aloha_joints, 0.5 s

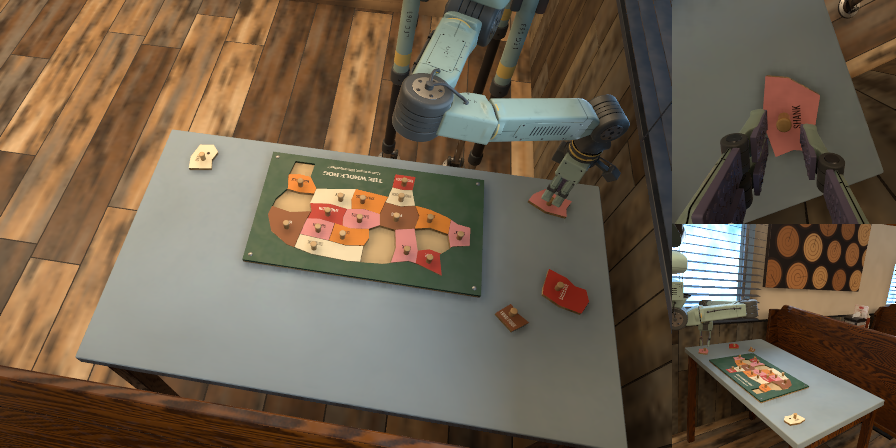R joints 21 99 -94 130 -85 82 45, 494 255 62, 0 0 -100, -89 45 0, 28. Torso joints 607. Base. Camera 1260 -143 1069, -51 -8 -86, -16 99 0
[0.365, 1.724, -1.636, 2.261, -1.491, 1.428, 0.777, 0.23, 0.607, 0.000, 0.000, 0.000]

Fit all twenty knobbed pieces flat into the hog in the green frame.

[0.361, 1.703, -1.680, 2.263, -1.537, 1.404, 0.784, 0.23, 0.607, 0.000, 0.000, 0.000]
